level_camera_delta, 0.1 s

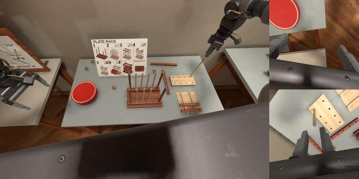R 480 510 549, 0 100 0, -46 0 -89, 26. L -439 439 210, 0 100 0, -33 0 -94, 110. Base. Head -11 61. Camera 1571, 0 88 48, 100 0 0

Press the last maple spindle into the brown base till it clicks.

R500505499 L500500500 B500500500
